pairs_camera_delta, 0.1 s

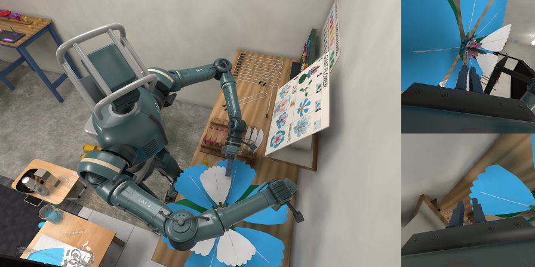R 316 236 847, 40 29 87, -65 76 4, 20. L 118 171 954, -19 98 -1, -18 -4 -98, 7. Base. Camera 1877, -3 -59 -81

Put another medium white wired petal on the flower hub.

R: position x=+0 y=+0 z=+0 | L: position x=+0 y=+0 z=+0 rotation rx=+0.1 ry=+0.0 rz=-0.1 grip=+10 | base forward=+0 left=+0 turn_left=+0.0
